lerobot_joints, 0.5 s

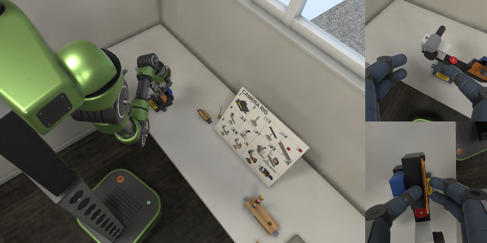R joints -31 11 90 -27 -79 -131, 510 -10 1017, -10 0 -100, -95 31 9, 10, tips 0 -14 145, 12 13 146, -12 13 146. L joints 0 -35 137 42 -57 70, 419 175 1141, 76 10 -64, 14 -99 0, 53, tips 0 36 146, 12 -35 146, -12 -35 147. Torso joints 837. Base. Camera -109 -628 2124, 42 32 -85, 62 -79 0
{"right_j1.pos": -31.2, "right_j2.pos": 10.6, "right_j3.pos": 90.5, "right_j4.pos": -27.3, "right_j5.pos": -79.2, "right_j6.pos": -131.4, "right_grip.pos": 8, "right_thumb_x.pos": 0.0, "right_thumb_y.pos": -14.0, "right_thumb_z.pos": 144.9, "right_index_x.pos": 11.5, "right_index_y.pos": 13.1, "right_index_z.pos": 146.3, "right_middle_x.pos": -11.5, "right_middle_y.pos": 13.2, "right_middle_z.pos": 146.2, "left_j1.pos": 0.0, "left_j2.pos": -35.0, "left_j3.pos": 137.1, "left_j4.pos": 41.8, "left_j5.pos": -56.6, "left_j6.pos": 69.8, "left_grip.pos": 42, "left_thumb_x.pos": 0.0, "left_thumb_y.pos": 35.6, "left_thumb_z.pos": 145.8, "left_index_x.pos": 11.5, "left_index_y.pos": -34.9, "left_index_z.pos": 146.4, "left_middle_x.pos": -11.5, "left_middle_y.pos": -34.9, "left_middle_z.pos": 146.6, "t1.pos": 837.5, "forward.pos": 0.0, "left.pos": 0.0, "turn_left.pos": 0.0}

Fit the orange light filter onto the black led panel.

{"right_j1.pos": -31.3, "right_j2.pos": 11.1, "right_j3.pos": 93.8, "right_j4.pos": -27.0, "right_j5.pos": -82.5, "right_j6.pos": -133.1, "right_grip.pos": 0, "right_thumb_x.pos": 0.0, "right_thumb_y.pos": -5.9, "right_thumb_z.pos": 141.8, "right_index_x.pos": 11.5, "right_index_y.pos": 6.4, "right_index_z.pos": 144.2, "right_middle_x.pos": -11.5, "right_middle_y.pos": 6.6, "right_middle_z.pos": 144.1, "left_j1.pos": 0.0, "left_j2.pos": -35.0, "left_j3.pos": 137.1, "left_j4.pos": 41.8, "left_j5.pos": -56.6, "left_j6.pos": 69.8, "left_grip.pos": 43, "left_thumb_x.pos": 0.0, "left_thumb_y.pos": 35.6, "left_thumb_z.pos": 145.9, "left_index_x.pos": 11.5, "left_index_y.pos": -35.2, "left_index_z.pos": 146.5, "left_middle_x.pos": -11.5, "left_middle_y.pos": -35.2, "left_middle_z.pos": 146.7, "t1.pos": 837.5, "forward.pos": 0.0, "left.pos": 0.0, "turn_left.pos": 0.0}
